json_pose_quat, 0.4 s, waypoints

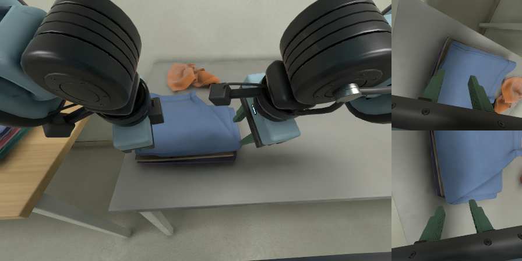R 443 -120 134, 38 7 -92, 91 16 39, 45. L 442 93 134, 37 7 -93, 91 16 37, 44. Base. Head -3 49. Camera 229 -3 382, 66 -3 -75, -5 -100 0
{"right": {"position": [0.443, -0.120, 0.134], "rotation": [0.127, 0.630, 0.751, 0.151], "gripper": 0.045}, "left": {"position": [0.442, 0.093, 0.134], "rotation": [0.121, 0.629, 0.753, 0.148], "gripper": 0.044}, "base": [0.000, 0.000, 0.000], "head": [-0.051, 0.852]}

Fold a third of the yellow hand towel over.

{"right": {"position": [0.444, -0.120, 0.133]}, "base": [0.001, -0.017, 0.000], "head": [-0.049, 0.852]}
